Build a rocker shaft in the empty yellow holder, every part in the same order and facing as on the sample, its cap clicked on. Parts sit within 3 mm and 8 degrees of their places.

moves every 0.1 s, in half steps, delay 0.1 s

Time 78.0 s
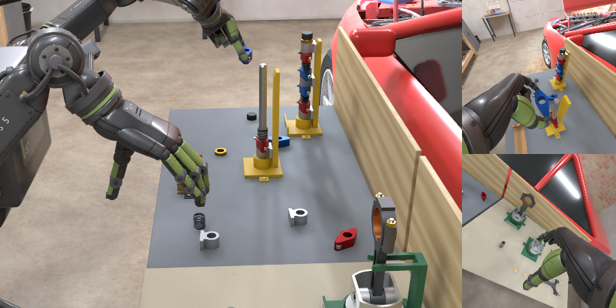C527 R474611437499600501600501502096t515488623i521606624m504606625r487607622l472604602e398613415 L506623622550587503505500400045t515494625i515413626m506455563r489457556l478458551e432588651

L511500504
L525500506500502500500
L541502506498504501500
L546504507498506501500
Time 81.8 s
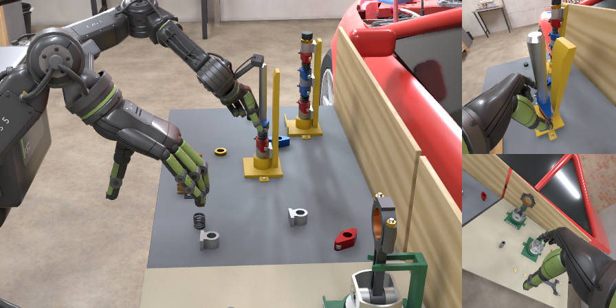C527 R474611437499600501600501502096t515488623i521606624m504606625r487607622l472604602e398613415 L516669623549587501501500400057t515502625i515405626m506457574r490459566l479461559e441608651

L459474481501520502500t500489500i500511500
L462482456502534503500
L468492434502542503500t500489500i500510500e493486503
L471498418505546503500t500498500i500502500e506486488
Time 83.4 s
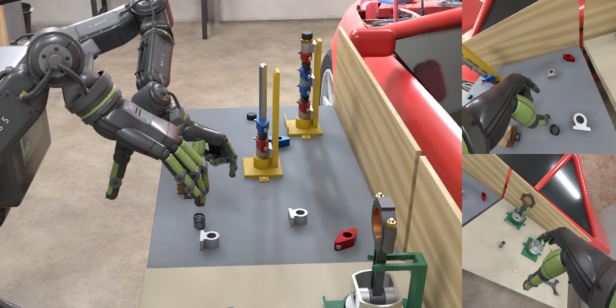C527 R474611437499600501600501502096t515488623i521606624m504606625r487607622l472604602e398612415 L489675556515597482407507464038t515489625i515417625m506457574r490459566l478461560e452602628

L478542431509542511500
L486544450506534508500
L493538469504524505500
L498530484501514502500
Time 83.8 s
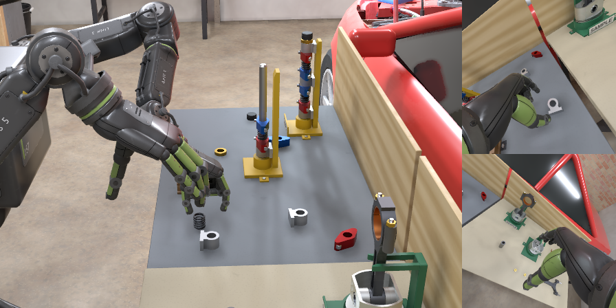C527 R474611437499600501600501502096t515488623i521606624m504606625r487607622l472604602e398612415 L484684541502599486400501494038t515489625i515417625m506457574r490459566l478461560e456606618

L499516496500508500500
L500506500
hold
hold
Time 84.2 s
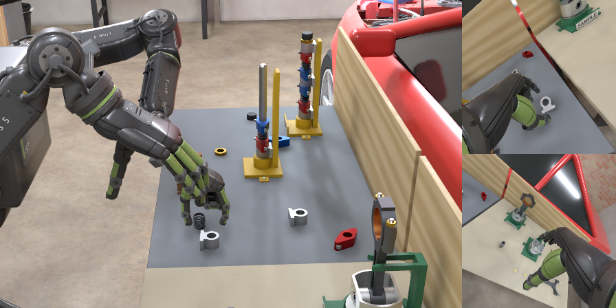C527 R474611437499600501600501502096t515488623i521606624m504606625r487607622l472604602e398612415 L484689539500599487400500501038t515489625i515417625m506457574r490459566l478461560e457609616

hold
L501510502
L504522502500502500500t500495500i500505500
L507536502e506536501
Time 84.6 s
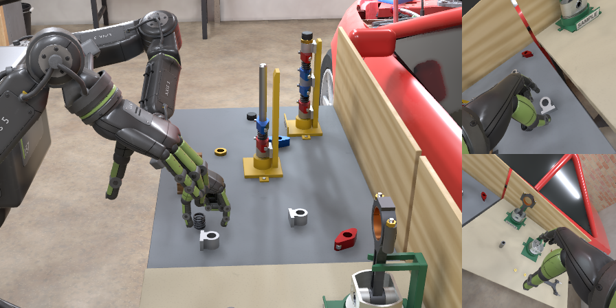C527 R474611437499600501600501502096t515488623i521606624m504606625r487607622l472604602e398612415 L485691538500599487400500501038t515489625i515417625m506457574r490459566l478461560e457610616

L507542502t500495500i500505500e505550503
L504538502t500496500i500505500e504548505
L500528503t500496500i500505500e501536502
Re497500500 L500512503i500505500e501520502
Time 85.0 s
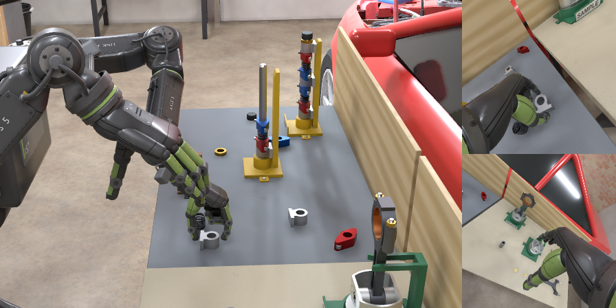C527 R474611437499600501600501502096t515488623i521606624m504606625r487607622l472604602e398612415 L486699538499599487400500502028t515484625i515424625m506457574r490459566l478461560e458619617

L497504502t500496500i500505500
Lt500495500i500504500
Lt500499500i499500500
Lt500494499i501506499m500500499r500500499l501500499
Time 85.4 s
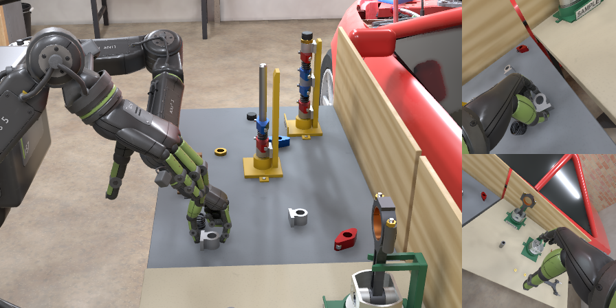C527 R474611437499600501600501502096t515488623i521606624m504606625r487607622l472604602e398612415 L486700539500599486400500502024t516481625i515428625m506457574r490459566l478461560e458621617

Lt500487497i501513497m500500497r500500497l501500497
Lt501482496i503518496
Li502517496m500500497r500500497l501500497
Lt501483496i502518496m500500497r500500497l501500497
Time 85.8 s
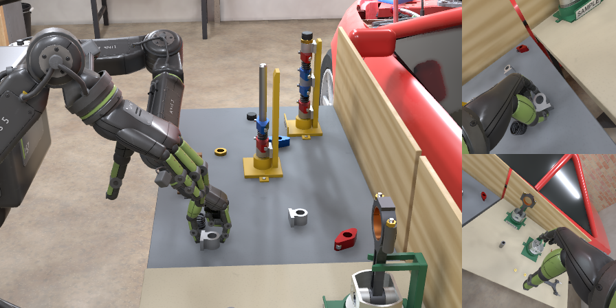C527 R474611437499600501600501502096t515488623i521606624m504606625r487607622l472604602e398612415 L486700539500599487400500502022t515479624i516429625m506457571r490460563l479461557e458621617

L500498503m500500497
Lm500500497r500500497l500500498
Lm500500497r500499497l500500498
hold
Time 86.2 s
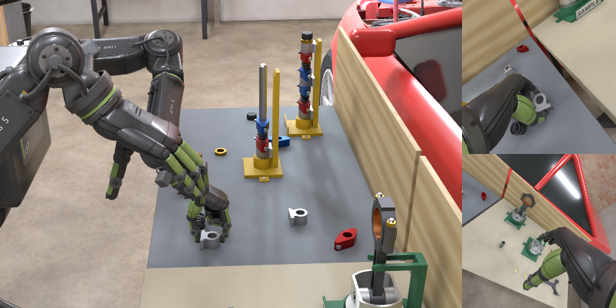C527 R474611437499600501600501502096t515488623i521606624m504606625r487607622l472604602e398612415 L487700539500599487400500502022t515479624i515429625m506456568r490460560l479461554e458621617

Lt502482496m500500497r500499497l500499498
L497492502
L497480502
L498474501500492500500m500499498r500499499l500499499
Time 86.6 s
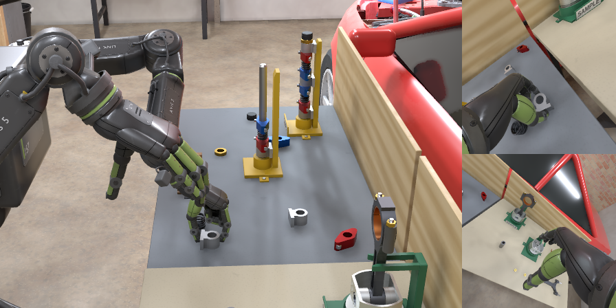C527 R474611437499600501600501502096t515488623i521606624m504606625r487607622l472604602e398612415 L486699539500599487400500502022t515479624i515429625m506456564r490459557l479460552e458621617

L500476500500478500500
L499480498501466502500
L497486500501456502500r499499499l500499500e506498459
L497490500501452502500e506502449
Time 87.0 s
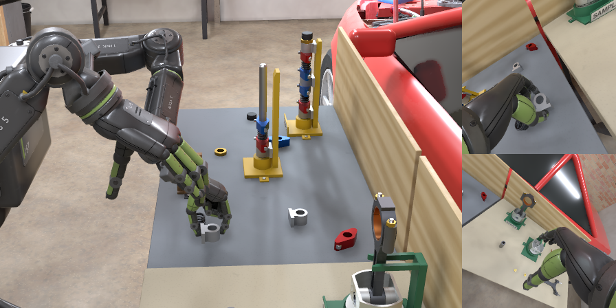C527 R474611437499600501600501502096t515488623i521606624m504606625r487607622l472604602e398612415 L487695539501599487401499483022t515479624i515429625m506455563r490458557l478459551e459620615

L499492498501452502500e504506451
L497496500501452502500
L497496500502450499500
L497498500502450499500
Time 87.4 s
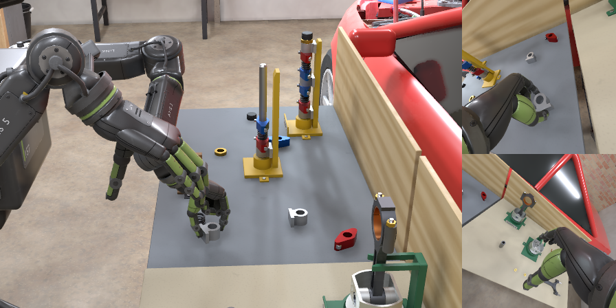C527 R474611437499600501600501502096t515488623i521606624m504606625r487607622l472604602e398613415 L486694538505599489414499449022t515479624i515429625m506455563r489457556l478458551e460621605

L497500500502452499500
L497504500502454499500e497542467
L497506500500456497500e493562469
L498512501499462498500e492562473
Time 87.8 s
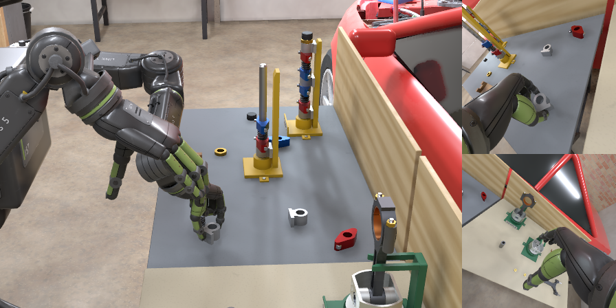C527 R474611437499600501600501502096t515488623i521606624m504606625r487607622l472604602e398612415 L487694538510599492437500422022t515479624i515429625m506455563r489457556l478458551e460627597

L498514501499472498500e493544478
L498514501500484497500e493532485
L497514500e494526489
L498514501t500491498i501509498e496518495
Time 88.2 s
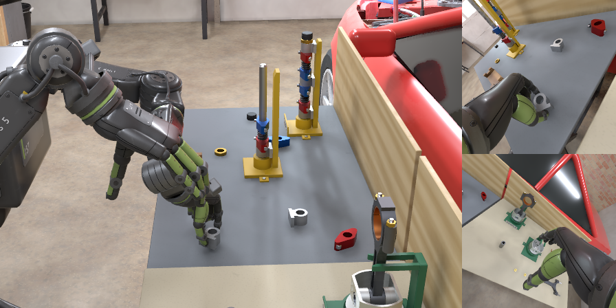C527 R474611437499600501600501502096t515488623i521606624m504606625r487607622l472604602e398612415 L487698537512599494452501412022t515479624i515429625m506455563r489457556l478458551e458637593

L500510503t500499500i500501500
L500504503t500502500i500498500
L498500501t500504500i500496500
Lt500507500i500492500m500501503r500501502l500501501
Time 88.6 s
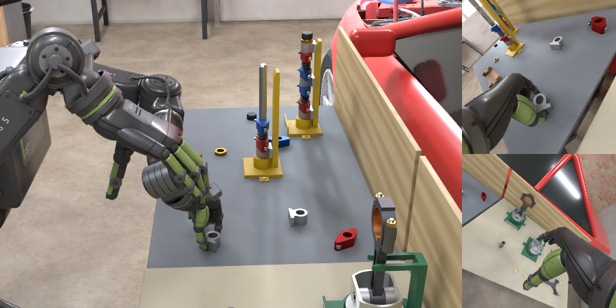C527 R474611437499600501600501502096t515488623i521606624m504606625r487607622l472604602e398612415 L487700537513599494452501412025t515481624i515427625m506455563r489457556l478458551e458640593

Li500492500m500501506r500501504l500500503
Lt500503500i500495500m500500507l500501504
Li500499500m500500506r500501506l501503504
L498490501m500500505l501502505
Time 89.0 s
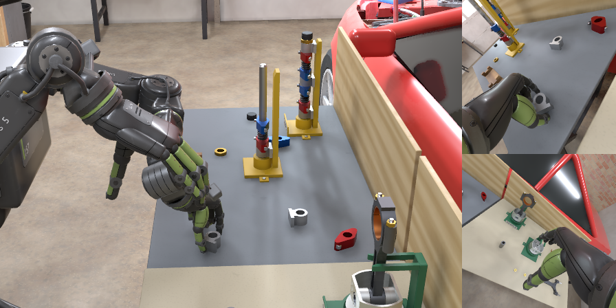C527 R474611437499600501600501502096t515488623i521606624m504606625r487607622l472604602e398612415 L487700537513599494452501412034t515487624i515420625m506456569r490458560l478459554e458640593

L498478501m500500504r500501504
L498464501498502501500t500499500i500501500r500501503
L498456504497508500500r500500502l501500502
L497458505495518494500
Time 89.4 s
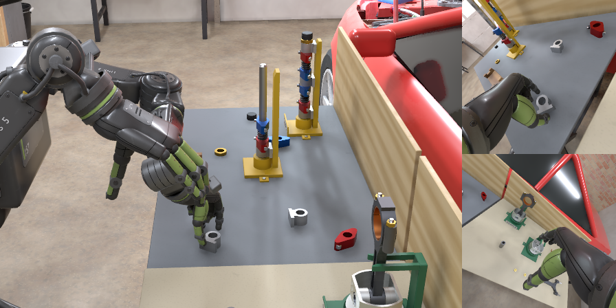C527 R474611437499600501600501502096t515488623i521606624m504606625r487607622l472604602e398612415 L487695537512599493451500413033t515486624i515420625m506456574r490460565l478461559e458638593

L495466504488530489500t500499500
L494478505484540487500
L495486507483544485500e502482563
L495490507483544485500
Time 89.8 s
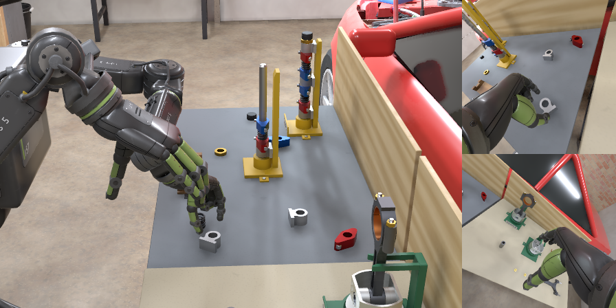C527 R474611437499600501600501502096t515488623i521606624m504606625r487607622l472604602e398612415 L486689538517597481431498427032t515486624i515421625m506456574r490459566l479461560e459634603

L495492507486544486500
L496494508486546486500
L498494510487546487500e486492572
L499496508488548492500e483490568
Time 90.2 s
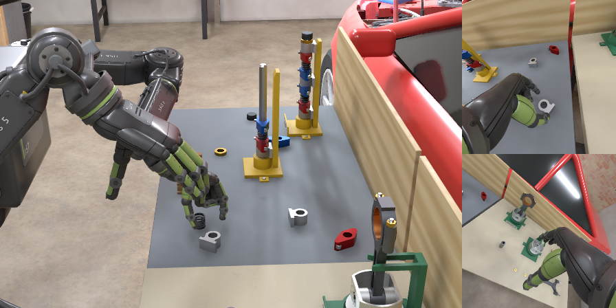C527 R474611437499600501600501502096t515488623i521606624m504606625r487607622l472604602e398612415 L486688538517592465411500455032t515485624i515421625m506456574r490459566l479461560e458632618

L501498507491548495500
L502500509492548496500
L502502509492548499500e476492560
L502504509493546501500e479486550
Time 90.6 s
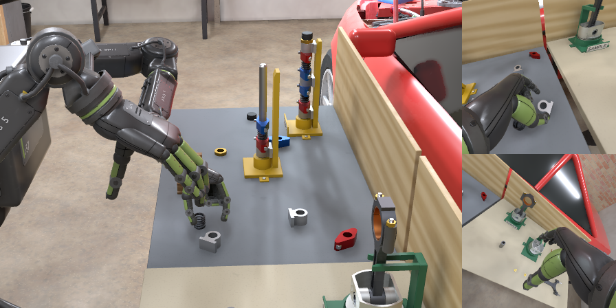C527 R474611437499600501600501502096t515488623i521606624m504606625r487607622l472604602e398612415 L486688539506589455401501489032t515485624i515421625m506456574r490459566l479461560e453630632

L505506509494542502500e483484537
L503506507494532502500e489486522
L501504507496520501500
L498502504497512500500
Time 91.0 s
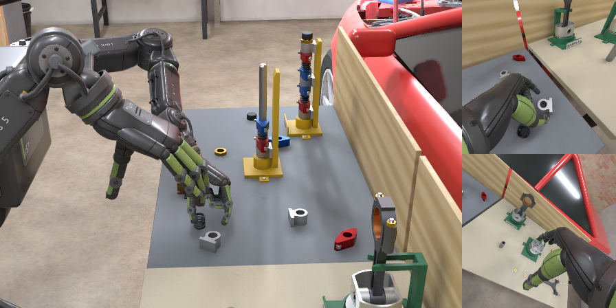C527 R474611437499600501600501502096t515488623i521606624m504606625r487607622l472604602e398612415 L486690541492587452401500517032t515485624i515421625m506456574r490459566l479461560e450627641

L500500503
hold
hold
hold
L500508497500502500500
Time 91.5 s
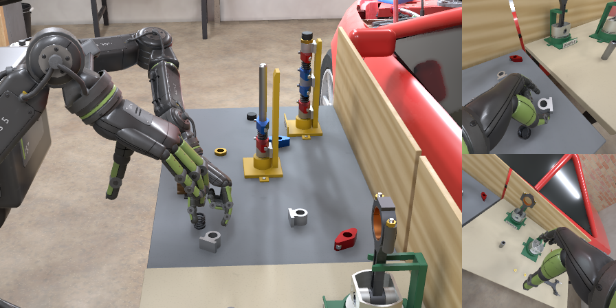C527 R474611437499600501600501502096t515488623i521606624m504606625r487607622l472604602e398612415 L486690541490587451402500520032t515485624i515421625m506456574r490459566l479461560e449627642

L503520495500504500500t500495500i500505500
L507534492500506500500
L507540492500508500500i500506500
L503536495t500496500i500506500
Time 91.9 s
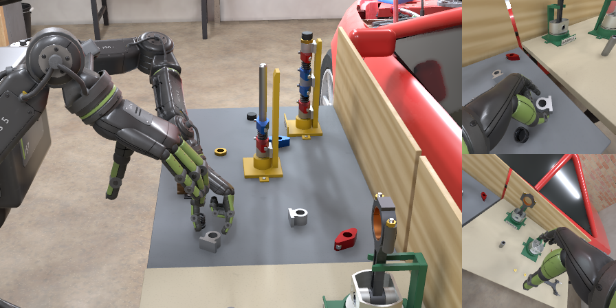C527 R474611437499600501600501502096t515488623i521606624m504606625r487607622l472604602e398612415 L487696539488587452403500523026t515482624i515425626m506456574r490459566l479461560e450629640

L500524500t500496500i500506500
L497512502t500496500i500506500
Lt500496500i500506500
L500500503t500496500i501506500
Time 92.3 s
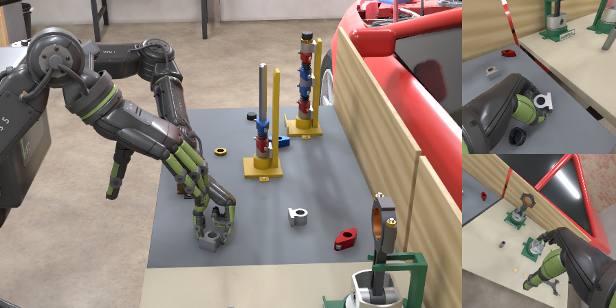C527 R474611437499600501600501502096t515488623i521606624m504606625r487607622l472604602e398612415 L487700539488587452403500525019t515477624i515431626m506456574r490459566l479461560e450633639

Lt499500500i500502500
Lt500493499i501507498r500500499l500500499
L498498501t501487497i502513496m500500497r500500497l500500497
L498496501t501482495i502517494l501500497
L498484501i502516495m500500497r500500497
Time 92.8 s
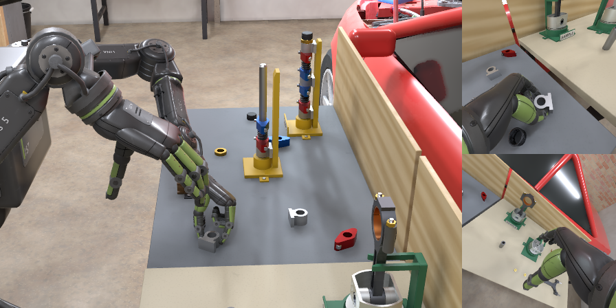C527 R474611437499600501600501502096t515488623i521606624m504606625r487607622l472604602e398612415 L488700539488587452403500525017t515477625i515434625m507456573r490459565l479461559e450633639

L498470501500496500500t501482495i502517495m500500497r500500497l501499497
L499452508501486502500m500500497e501470504
L500438516502476503500m500500497r500500497e499464508
L504424530504466505500t502482496m500500497r500499497l500500498e496456514
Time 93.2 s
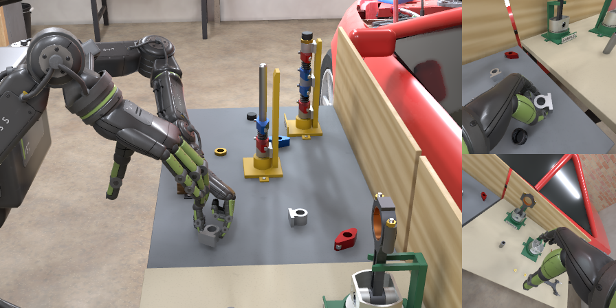C527 R474611437499600501600501502096t515488623i521606624m504606625r487607622l472604602e398612415 L488695539489587452402499520016t515476624i515434625m507456569r490460561l479460555e450630639

Re500500500 L505418545505458506500e494448512
L507416556508452507500m500500497r500499497l500500498e491442515
L507418563509450508500e490442510
L508420568509450505500m500500497r500499498l500499498e489444509
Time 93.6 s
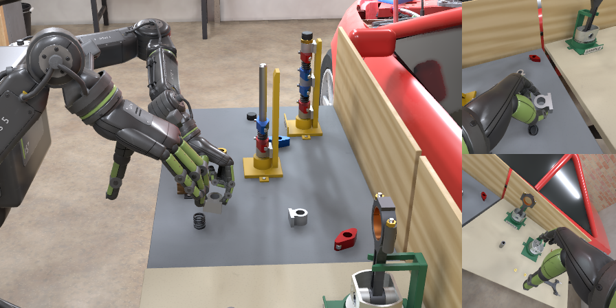C527 R474611437499600501600501502096t515488623i521606624m504606625r487607622l472604602e398612415 L490679548500589454401495490016t515475624i515434625m507456566r490459558l479460553e449620643

L509422569508450504500e488446507
L509430572510450502500e488452504
L509432572508450501500e487454503
L510434574507450499500e487460503
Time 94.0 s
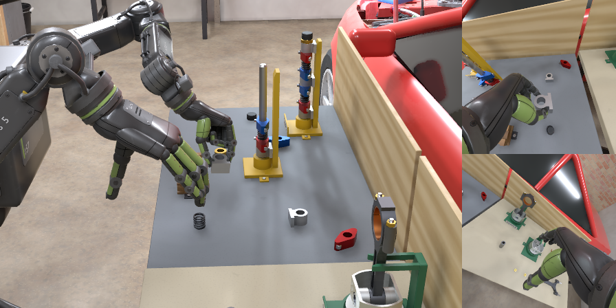C527 R474611437499600501600501502096t515488623i521606624m504606625r487607622l472604602e398612415 L492663563513592462411494454016t515475624i515434625m507456563r490458556l478459551e446608645

L510436574506450498500e487462503
L510438574506450495500e487464500
L510442574506450495500e489468499
L510446574503450495500e488474502
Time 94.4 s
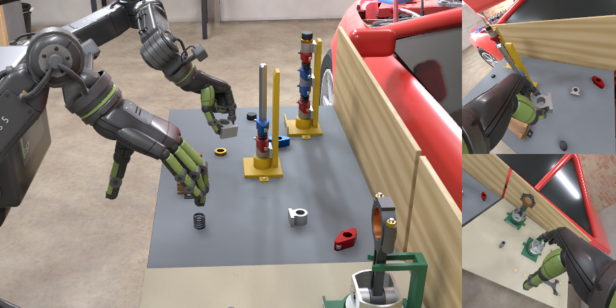C527 R474611437499600501600501502096t515488623i521606624m504606625r487607622l472604602e398612415 L495649579528593474434499425016t515475624i515434625m507456563r490458556l478459551e442600646

L512448572502450493500e489474499
L513452571502450493500e485458491
L512452570501450492500e479440486
L512452567500450490500e476436483
